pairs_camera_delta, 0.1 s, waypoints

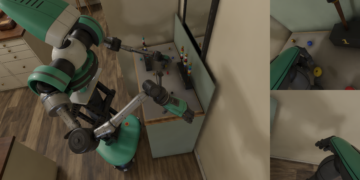R 193 109 783, 14 60 78, 96 10 -25, 96, tips 15 -12 123, 21 106 124, 4 106 125, -13 107 122, -28 104 102. L 259 -206 1443, 16 58 80, -55 73 -41, 20, tips 17 -22 107, 17 -71 107, 7 -43 74, -10 -40 66, -21 -39 60. Base. Camera 1865, -14 -60 -78

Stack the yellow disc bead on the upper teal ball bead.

R: position x=+0 y=+0 z=+0 | L: position x=+2 y=+10 z=+13 rotation rx=+0.2 ry=+0.7 rz=+1.0 grip=+1 thumb thumb_x=+0 thumb_y=+1 thumb_z=+0 index index_x=+0 index_y=+0 index_z=+0 middle middle_x=+0 middle_y=+0 middle_z=+0 ring ring_x=+0 ring_y=+0 ring_z=+0 little little_x=+0 little_y=-1 little_z=-1 | base forward=+0 left=+0 turn_left=+0.0
